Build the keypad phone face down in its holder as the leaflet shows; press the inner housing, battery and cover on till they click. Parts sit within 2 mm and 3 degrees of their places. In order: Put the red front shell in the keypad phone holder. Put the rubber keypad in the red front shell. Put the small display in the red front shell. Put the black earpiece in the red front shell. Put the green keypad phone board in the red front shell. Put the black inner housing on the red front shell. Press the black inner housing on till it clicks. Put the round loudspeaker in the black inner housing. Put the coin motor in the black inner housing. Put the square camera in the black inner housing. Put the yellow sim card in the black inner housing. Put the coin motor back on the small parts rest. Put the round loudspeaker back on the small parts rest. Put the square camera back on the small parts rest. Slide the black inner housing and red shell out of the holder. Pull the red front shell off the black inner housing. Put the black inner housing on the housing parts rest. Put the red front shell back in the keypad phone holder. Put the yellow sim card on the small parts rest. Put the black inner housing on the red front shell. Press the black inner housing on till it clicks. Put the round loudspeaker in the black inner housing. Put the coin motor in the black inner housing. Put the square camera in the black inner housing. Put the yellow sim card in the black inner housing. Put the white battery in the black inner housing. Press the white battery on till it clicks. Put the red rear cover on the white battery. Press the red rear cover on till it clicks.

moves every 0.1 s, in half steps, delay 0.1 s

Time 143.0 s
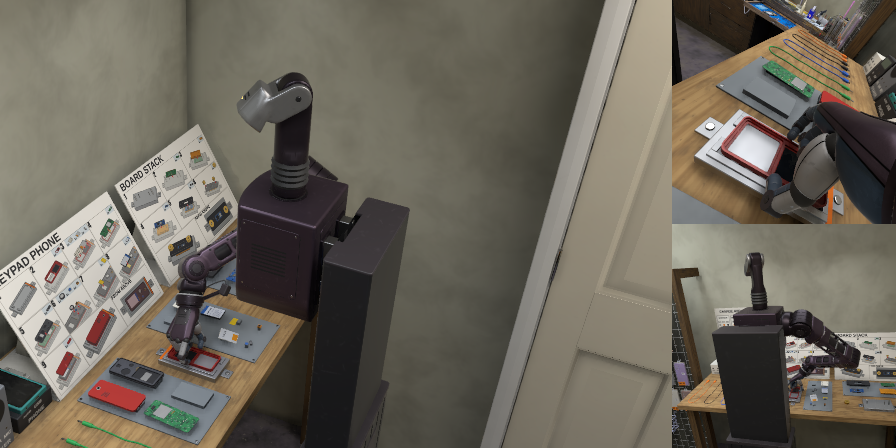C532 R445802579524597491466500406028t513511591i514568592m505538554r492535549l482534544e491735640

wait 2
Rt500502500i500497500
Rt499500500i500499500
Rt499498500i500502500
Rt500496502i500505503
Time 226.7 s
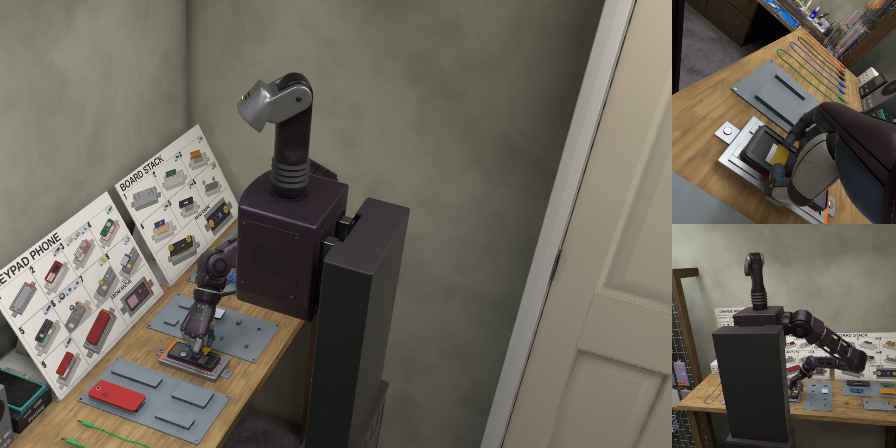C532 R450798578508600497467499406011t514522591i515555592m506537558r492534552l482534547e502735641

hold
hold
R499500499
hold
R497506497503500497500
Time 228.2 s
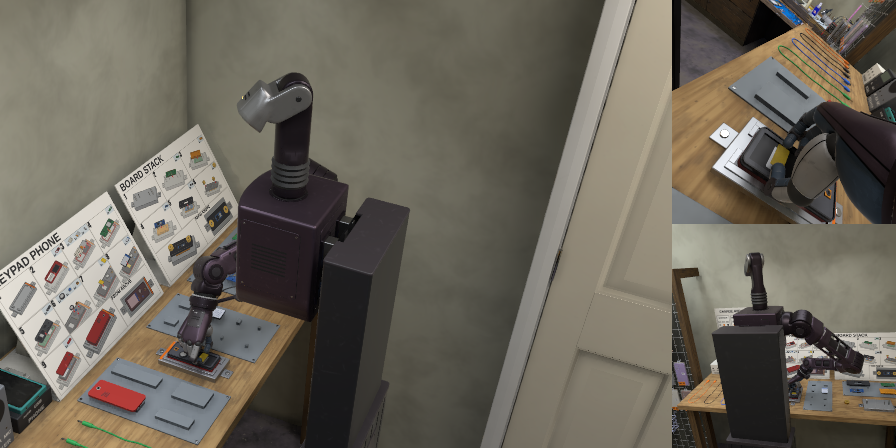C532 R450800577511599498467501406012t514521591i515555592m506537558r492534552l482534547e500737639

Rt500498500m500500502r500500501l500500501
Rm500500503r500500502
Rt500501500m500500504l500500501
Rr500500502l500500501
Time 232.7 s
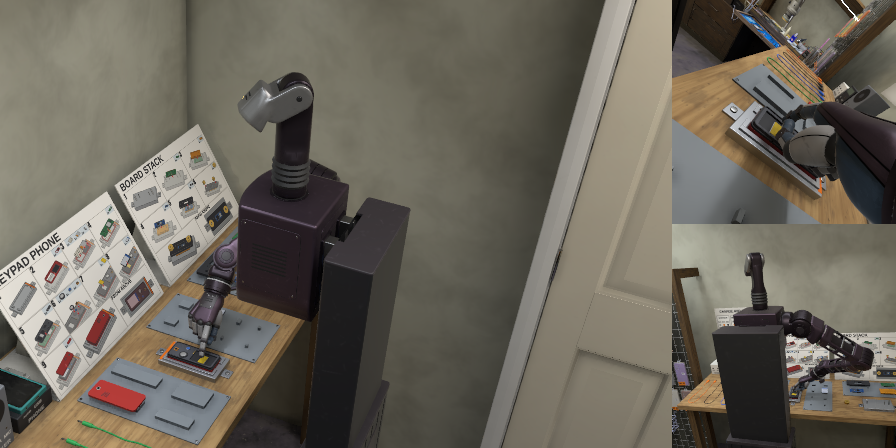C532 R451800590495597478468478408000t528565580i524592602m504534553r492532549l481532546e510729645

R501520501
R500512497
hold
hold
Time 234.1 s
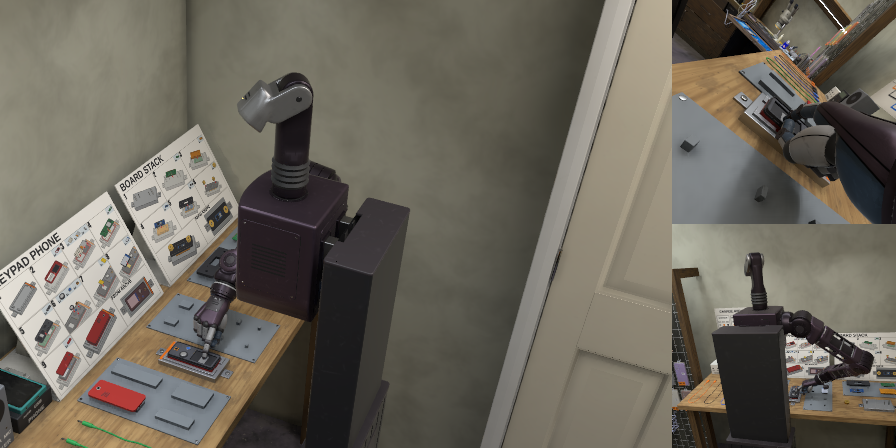C532 R453804592490596473468472410000t528565580i524593601m504534553r492532549l481532546e513731643

hold
hold
R500496497
R499492496503498500500
R494484494506498497500
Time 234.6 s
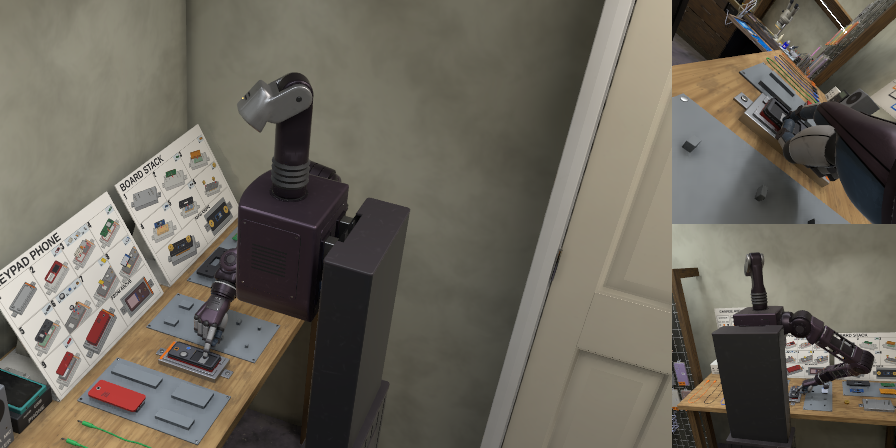C532 R453803592491596474468472410000t528565580i524592602m504534553r492532549l481532546e513731643

R492476491510500496500i500499500
R483470486514500494500i500502499
R475470480517500494500i500503499
R473472479517500494500
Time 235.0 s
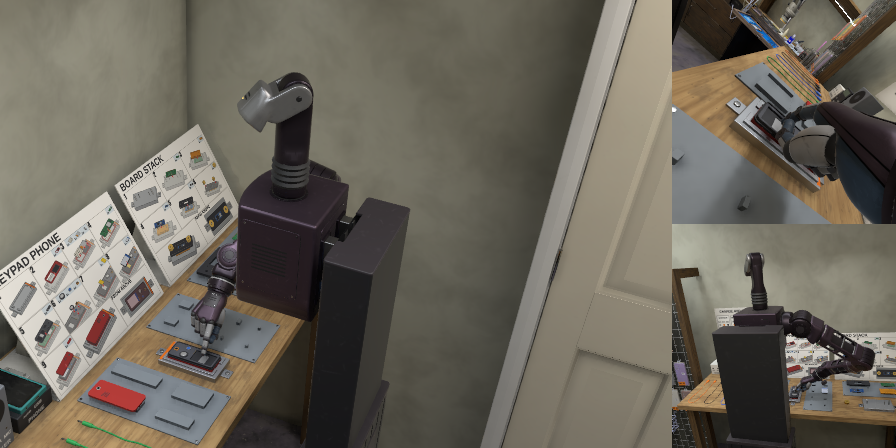C532 R450798590494598482468481407000t528565580i524590603m504534553r492532549l481532546e509728646

R476476481514500494500
R486486489
hold
hold
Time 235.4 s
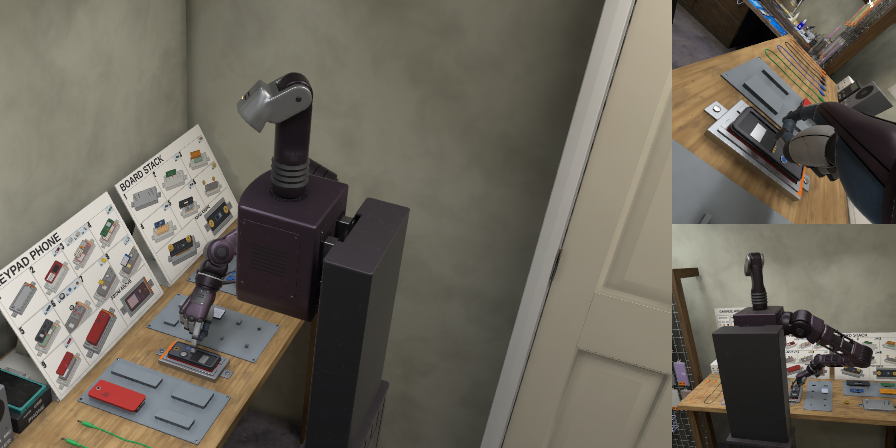C532 R447794588497599490467489406000t528565580i524592602m504534553r492532549l481532546e505728646

hold
R499492496503516500500
R499486496503532500500
R500484497501538499500
R501484496501538499500
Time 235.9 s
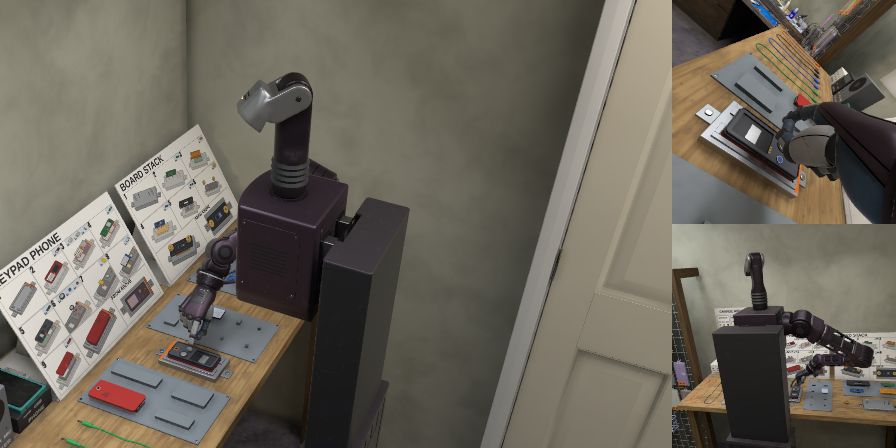C532 R446793587496600491457490410000t528565580i524592602m504534553r492532549l481532546e508728646

R500484494504536499500
R499484493504536499500
R499484493501538499500
R499484493501538499500
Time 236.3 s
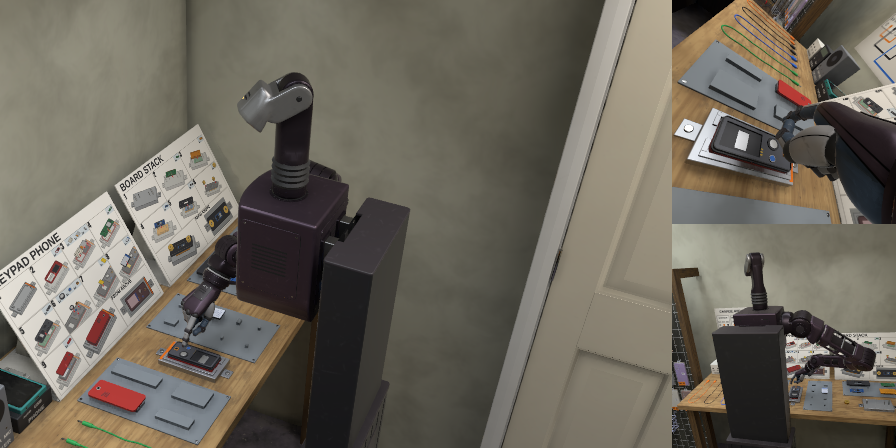C532 R446789587495600495431493428000t528565580i524592602m504534553r492532549l481532546e516730644

R499484493503538497500
R499484493503538497500
R499486493501538499500
R497486491501536499500
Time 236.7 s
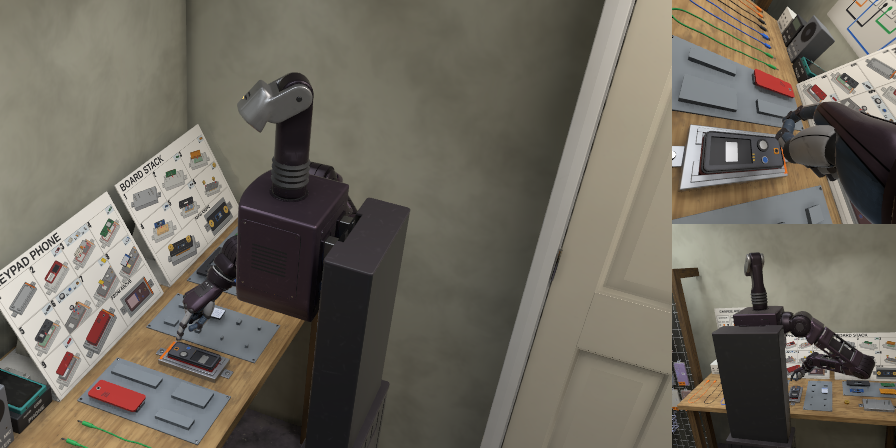C532 R446786586496600497415495447000t528565580i524592602m504534553r492532549l481532546e520734639

R497486491503536497500
R497484491503536497500
R497484491500538497500
R497486491500538497500
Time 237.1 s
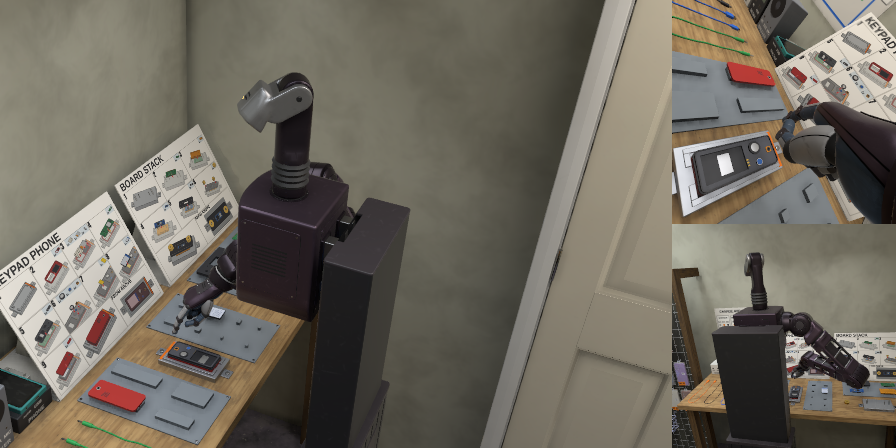C532 R446782585497600499404497472000t528565580i524592602m504534553r492532549l481532546e524741631

R497486491503536497500
R499486490503534497500
R497492494500522497500
hold
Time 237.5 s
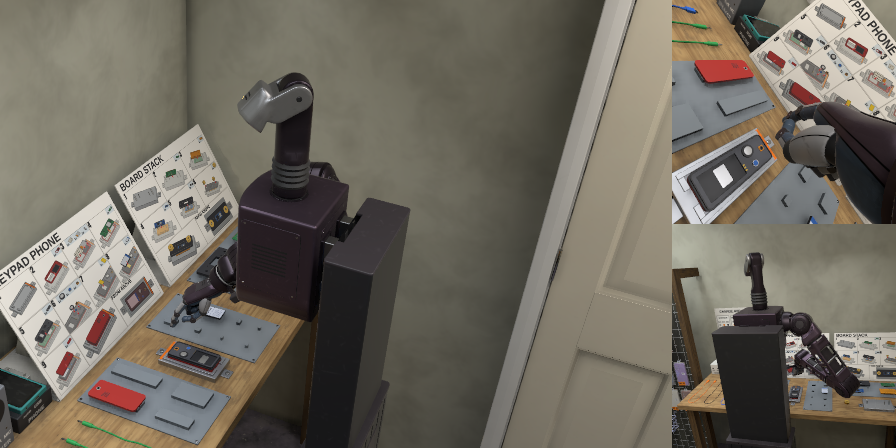C532 R446779583498600500400498499000t528565580i524592602m504534553r492532549l481532546e526749619

hold
R499500499
hold
R499502496
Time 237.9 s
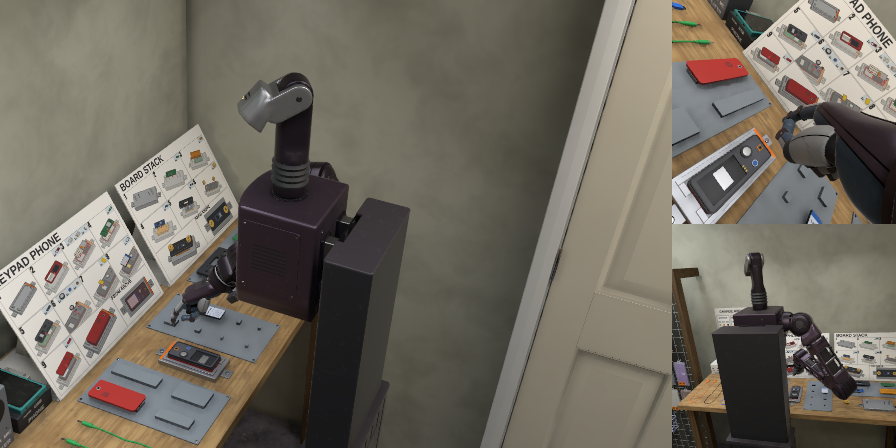C532 R446779583499600500400499503000t528565580i524592602m504534553r492532549l481532546e525750618

Re504482501
Re508470500
Re510464499
Re510464496
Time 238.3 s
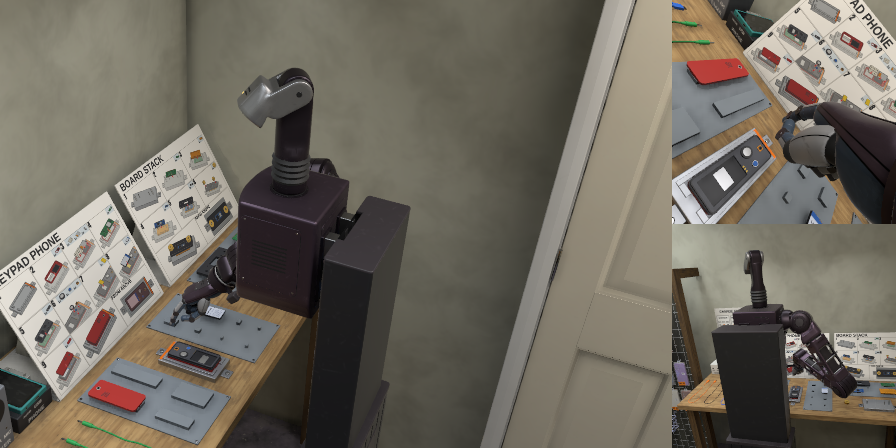C532 R446779583499600500400499503000t528565580i524592602m504534553r492532549l481532546e527745618

Re510464496
R499500499e507468496
Re506472497
R499498499
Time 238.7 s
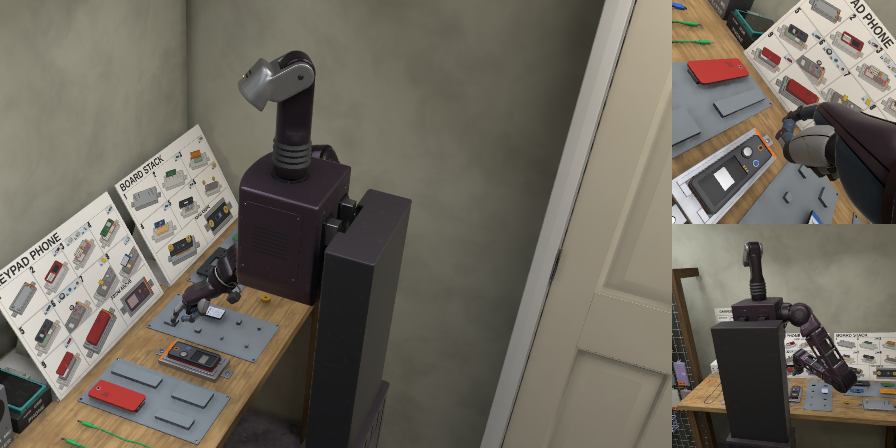C532 R446779583499600500400499502000t528565580i524592602m504534553r492532549l481532546e528738616

hold
hold
R499494496501516499500
R497488494501528499500
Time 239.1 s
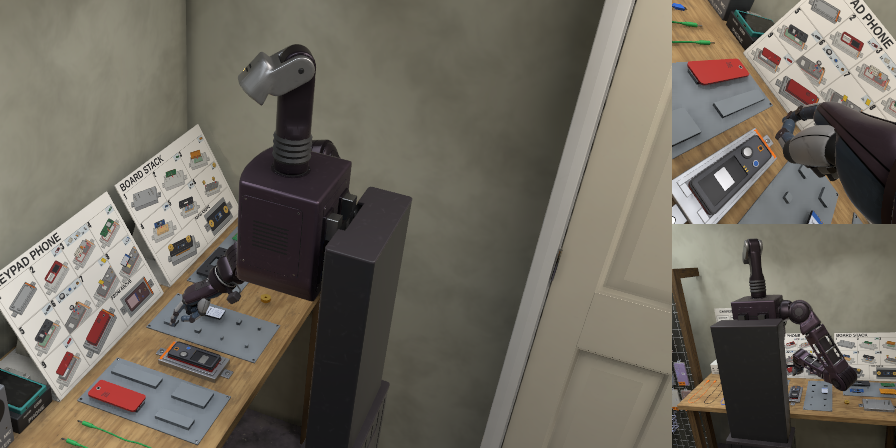C532 R446779583499600500400499504000t528565580i524592602m504534553r492532549l481532546e528739614

R499490493500522500500
R499496496500508500500
hold
hold
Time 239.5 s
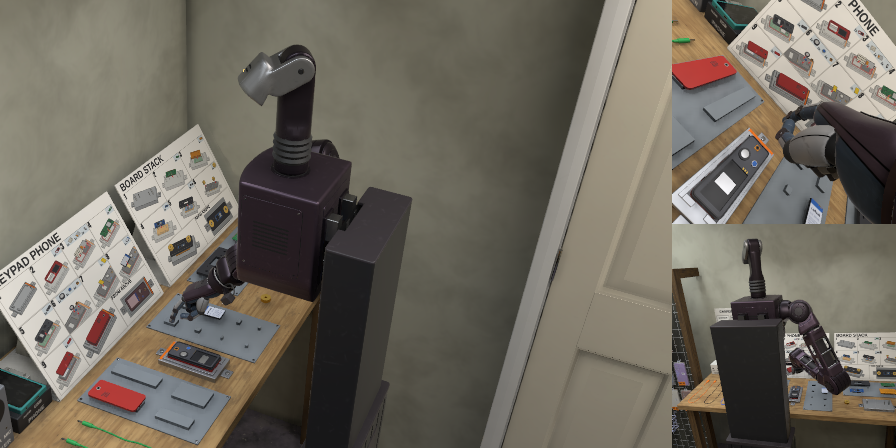C532 R446777582500600500401500517000t528565580i524592602m504534553r492532549l481532546e529740610

hold
hold
R496500496
hold
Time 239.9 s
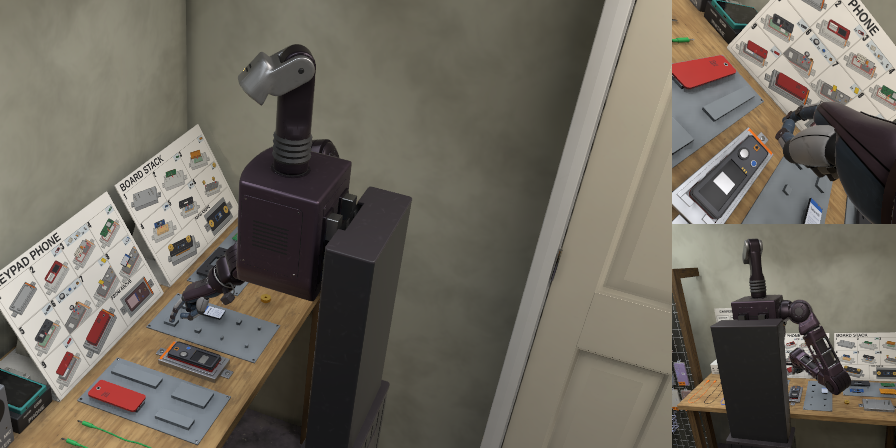C532 R446777582500600500401500516000t528565580i524592602m504534553r492532549l481532546e528741610

hold
hold
Rt500499502
Rt499487514i497500501m500500502
Rt495464524i493498501m501501504r500500501l500500501
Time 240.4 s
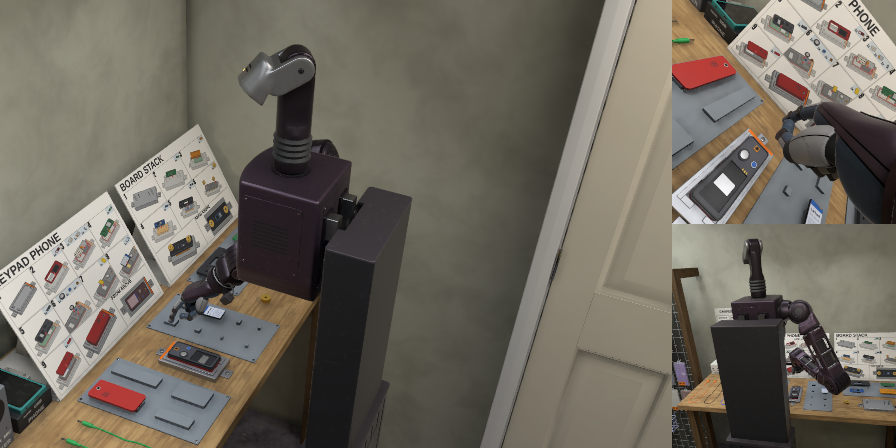C532 R445777582500600500401500516000t528565581i524592602m504534553r492532549l481532546e528741610

Rt490441522i491497501m501501506r500500503l501500502
Rt487438510i492497501r500502505
Rt489457500m500501504l501500502
Rm500502503
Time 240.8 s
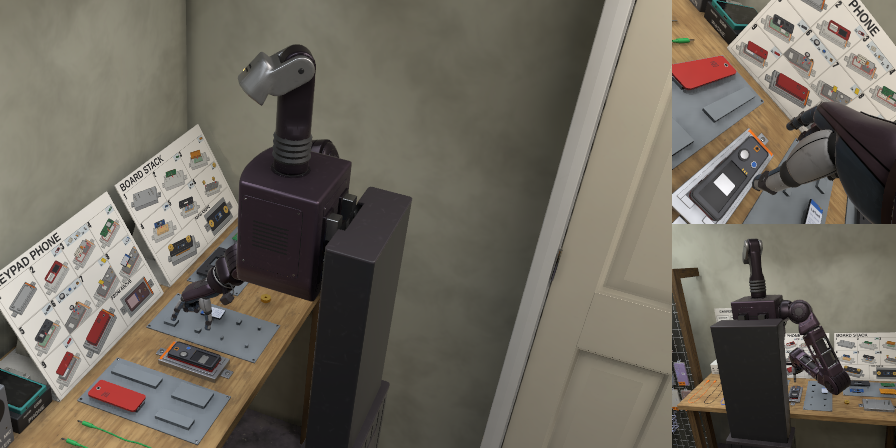C532 R445777582500600500401500516053t515497605i513590604m505535560r492533554l482532548e528741610

Rr500500501
Rr500500501l500501501
R496510501t500508500i500492501l500501501
R493526507496500501500t500513496i500489497l500501501
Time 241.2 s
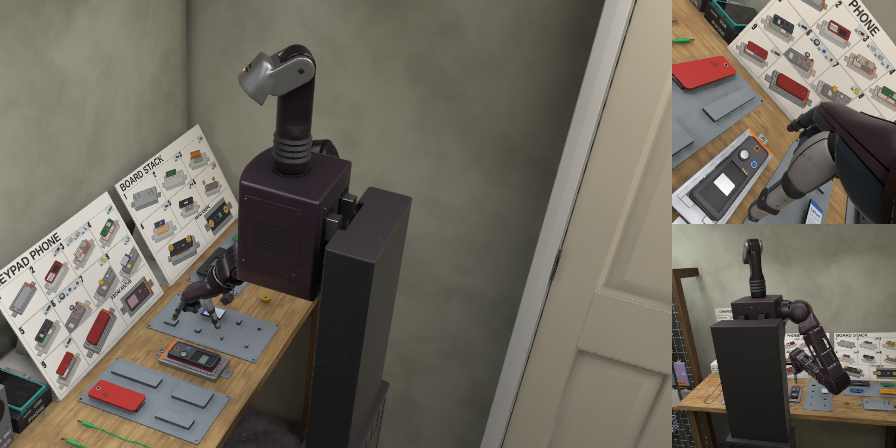C532 R445778582500600500401500516057t513492604i513586605m505537562r492533555l482532549e528741610

R486548514491500503500t500515489i500488492
R479568521490500504500t500512487i500488487
R480570522490500504500t500511491i500490490
R484558518490500504500t501511496i501490495
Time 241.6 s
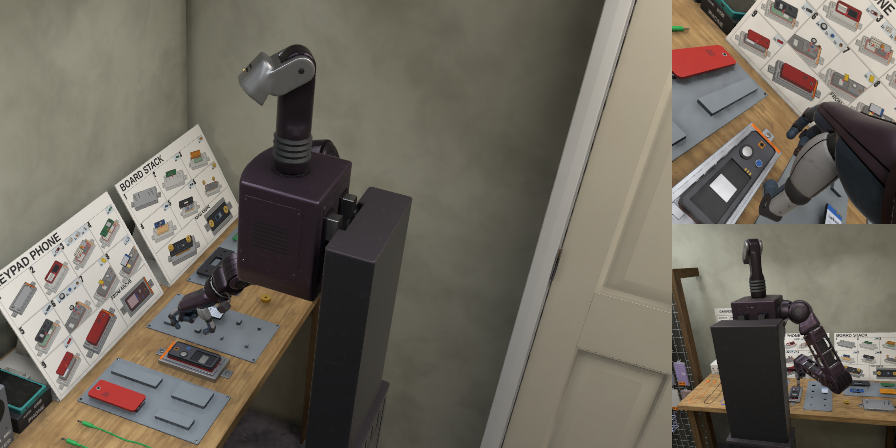C532 R442791586497600493401498516030t513510592i513568593m505537562r492533555l482533550e528740612

R490538510t501510499i501490499
R494516503t501511499i501488500
Ri501495500
Ri501495500
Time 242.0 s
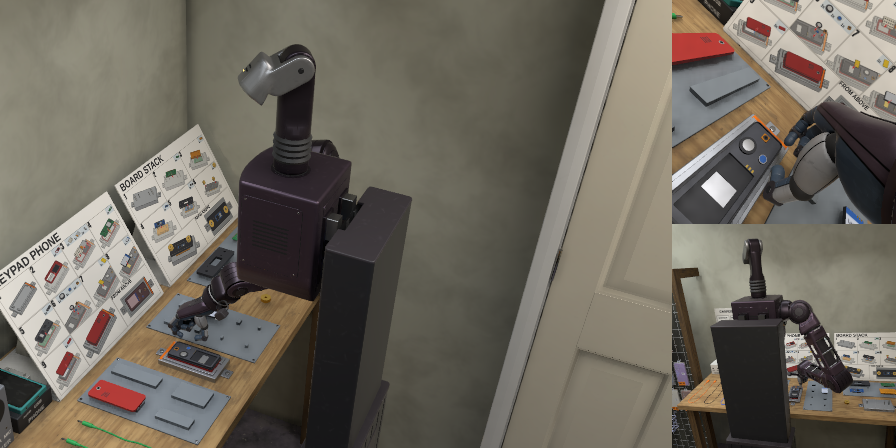C532 R440796587496599491401498516011t514523590i514556592m505537562r492533555l482533550e527740612

Rt500499500i500499499
Rt500498499i501492497m500500499r500500499l500500499
Rt500499500i500499500m500500501r500501500l500500501
R499504496t501505498i501495498m500499500l501500500
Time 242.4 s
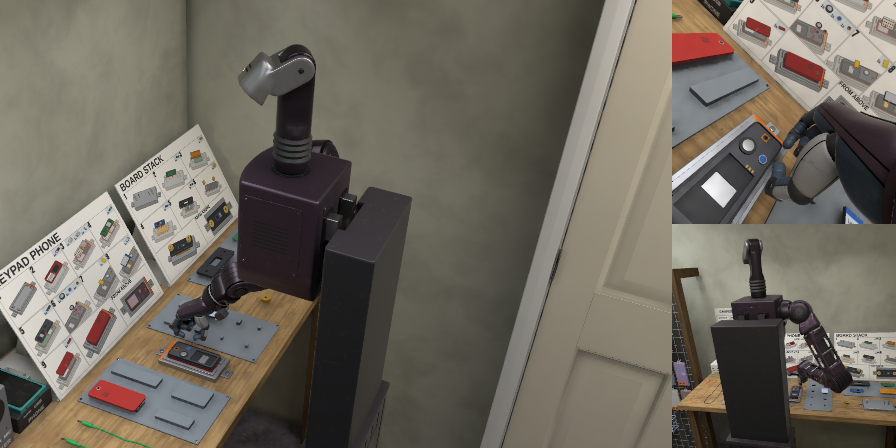C532 R440796587496599491401498516009t514523590i515552590m505537562r492534555l482533549e527740612

R499510487t500501501i499502502m500500501r500500501l500500501
R499516482t500500501
R499518484t500499501
R499518493i500501500
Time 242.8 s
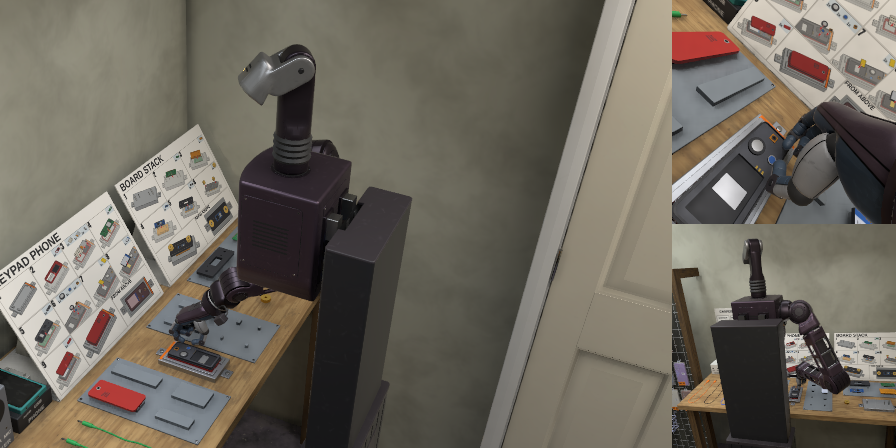C532 R440799585496599491401498516008t514525590i515553592m505536562r492534556l482533550e527741609

R497514497
R499510499
hold
hold
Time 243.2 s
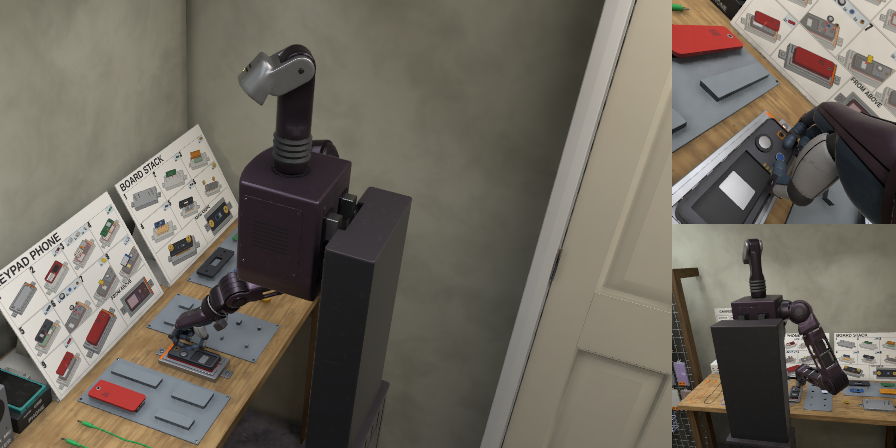C532 R440801585496599491401498516007t514525590i515554592m505537563r492534556l482533550e526742609

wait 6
R500502500
hold
hold
Rt500500501
Rt500499501
hold
hold
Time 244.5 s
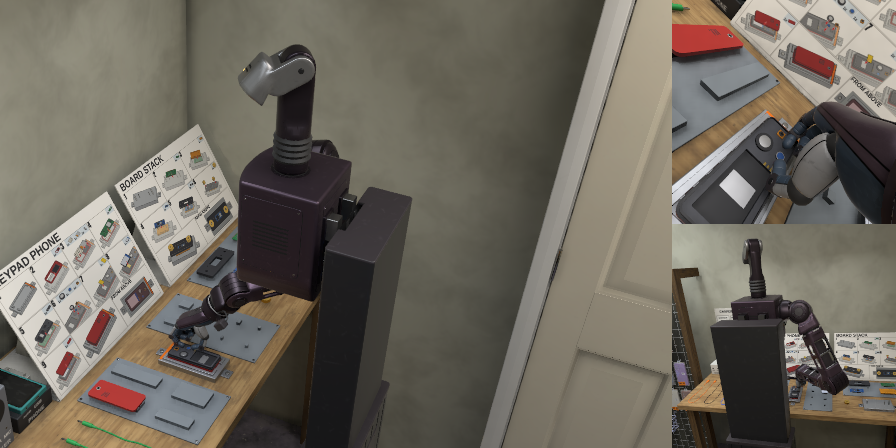C532 R441801585496599491401498516007t515526590i515554592m505537563r492534556l482533550e526742609

Rt500504501i501495500
hold
Ri500495500
Rt500502500i500495500
R496502499t499502500i500495500
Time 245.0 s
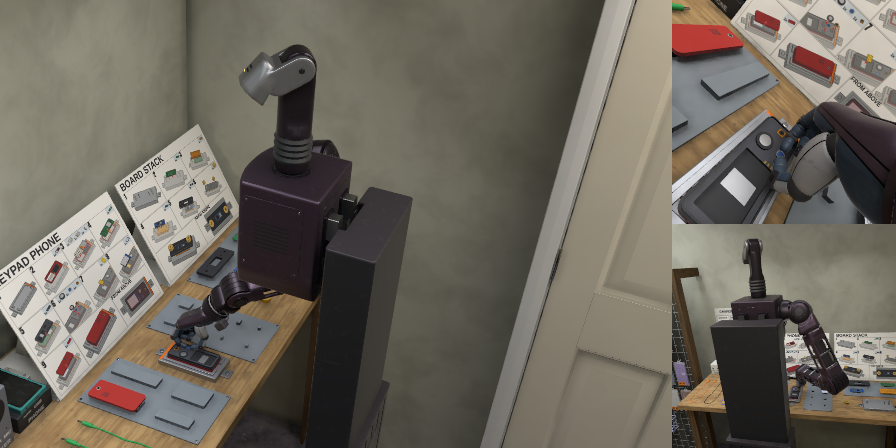C532 R441801585496599491401498516001t515529591i515548592m505537563r492534556l482533550e527742609

Rt499500500i500499500
Rt500501498i501498498m500500499r500500499l501500499
Rm500500497r500500498l501500498
Rt500503499i500497499r500500497
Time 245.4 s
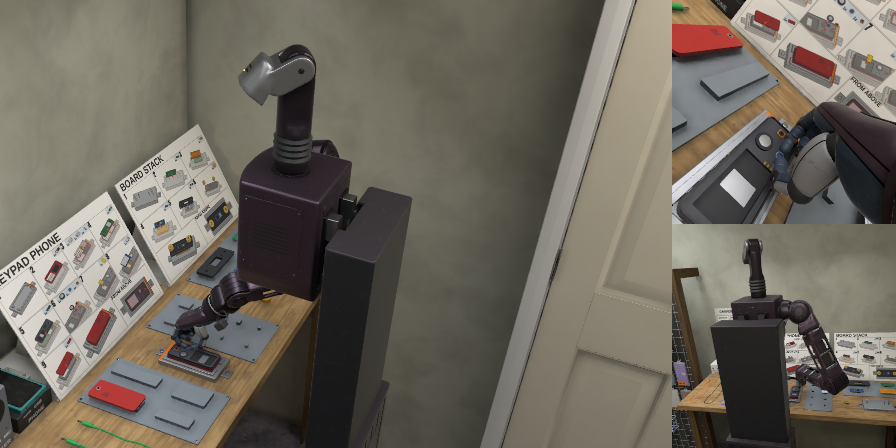C532 R441801585496599491401498516001t515528590i516547591m505537561r492534555l482533550e526742609

Rm500500497l500500498
Rr500500498l500500498
R499500499
hold
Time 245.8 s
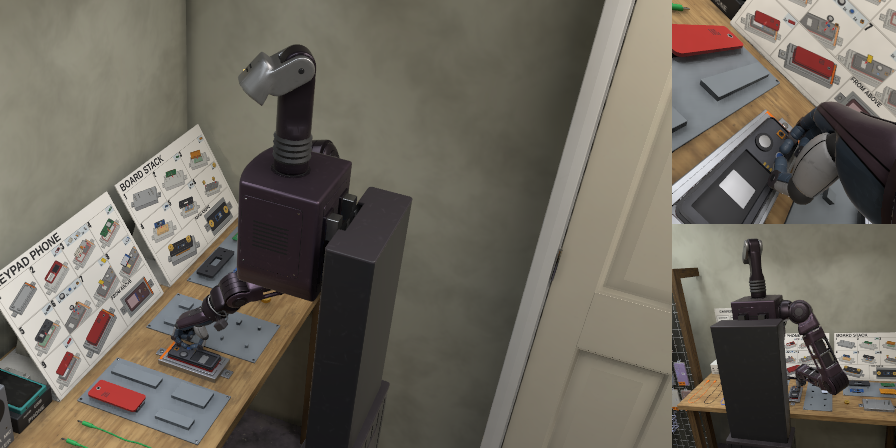C532 R441801585496599491401498516000t515529590i515546592m505537558r492534552l482533547e526742609

R499500499m500500499r500501499l500501499
R499496499
R499490499
R503484500
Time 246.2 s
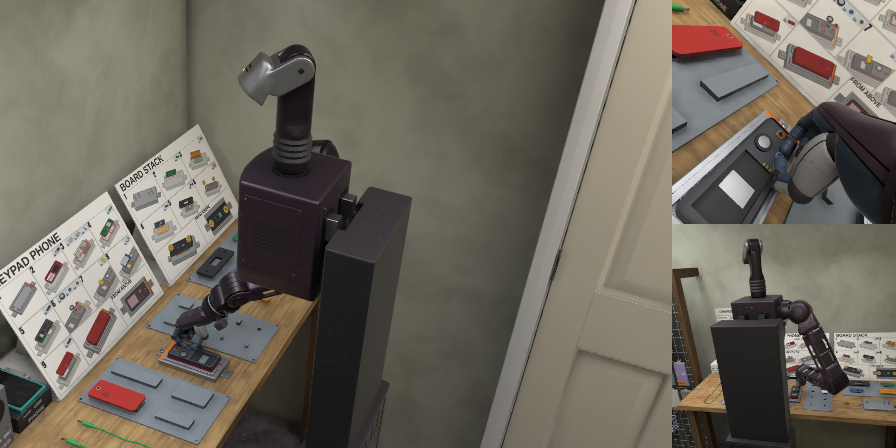C532 R441800585496599491401498516000t515529590i515546592m505537558r492534551l482534546e527742609

R510484504500498500500
R524490510
R535498516500496500500
R542500517499496499500
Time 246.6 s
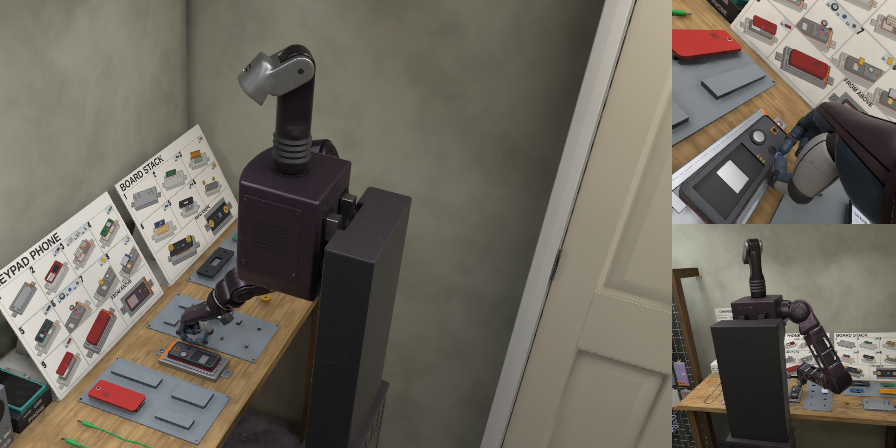C532 R444798587496599490401498515000t515529590i515546592m505537558r492534551l482534546e529740611

R547500519499496499500
R548502517500494500500
R548504520
R547510519500496500500
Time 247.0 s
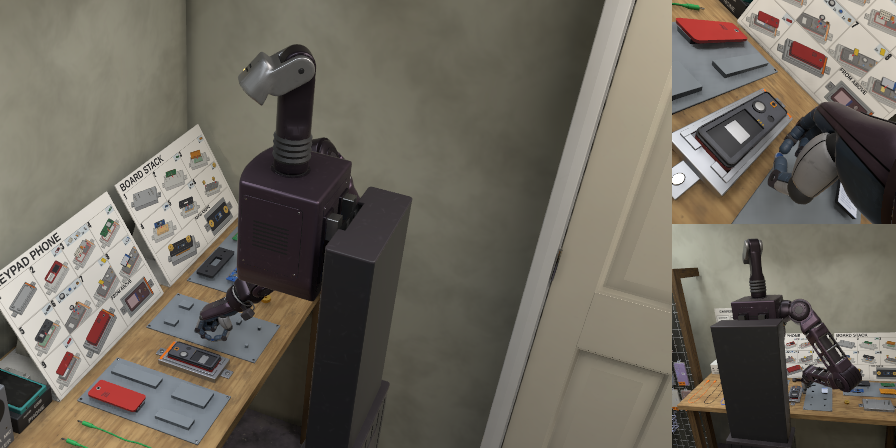C532 R456798591497599490401498511000t515529590i515546592m505537558r492534551l482534546e539731617

R542516517500494500500
R532526513
R520530509500498500500
R508526503
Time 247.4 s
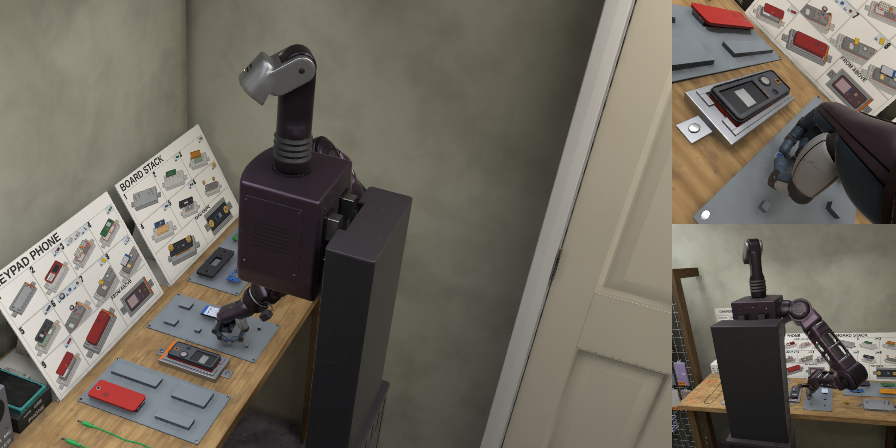C532 R464803595497599490400497508000t515529590i515546592m505537558r492534551l482534546e543728619

R500518500
Rt500502499i501497498
R499502499
R499500499
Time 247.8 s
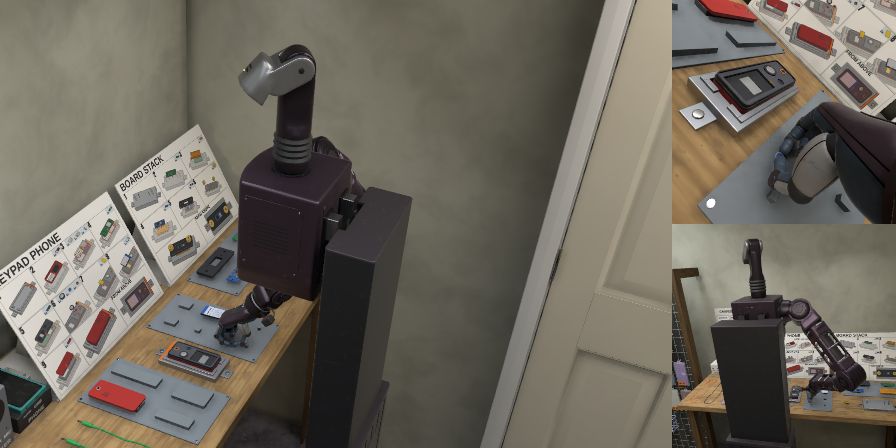C532 R464805595497599490400498508000t515529590i516546592m505537558r492534551l482534546e543729618

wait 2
R499502499
hold
R499504499
hold
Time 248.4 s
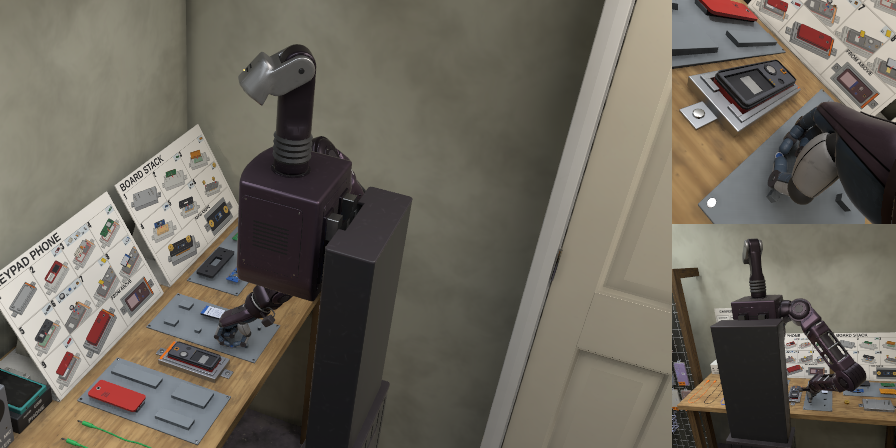C532 R464805595497599490400498508000t514529590i516546592m505537558r492534551l482534546e543729618

hold
R499500499
hold
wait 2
Ri500498499
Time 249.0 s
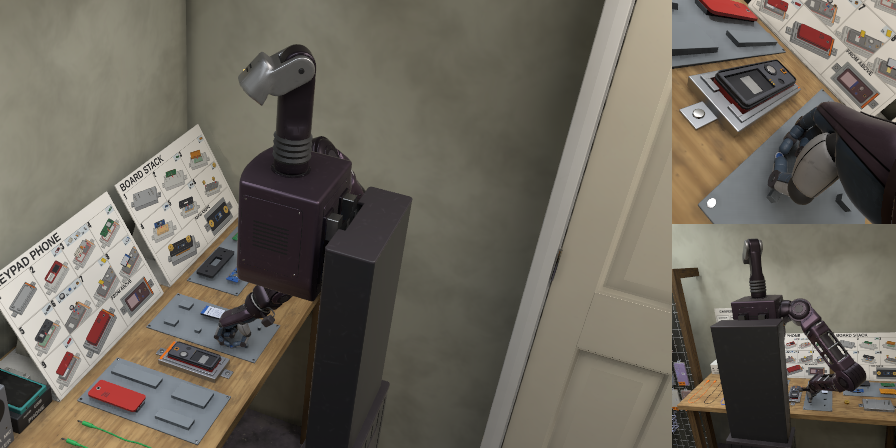C532 R464805595497599490400498508000t514529590i516546592m505537558r492534551l482534546e543729618

Rt500501500i500499500
Rt500499500i500501500
Rt500496500i500503500
Rt500495500i500505500
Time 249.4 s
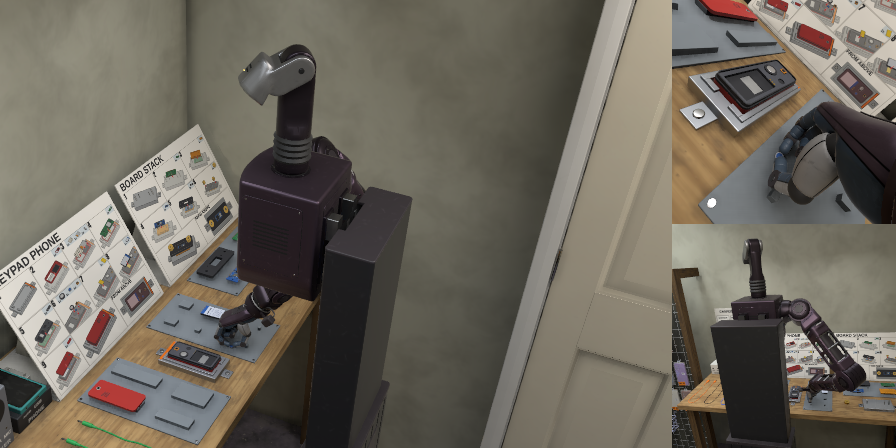C532 R464805595497599490400498508001t514529590i516547592m505537558r492534551l482534546e543729618

hold
Ri500502500
Rt500496501
Rt500496501
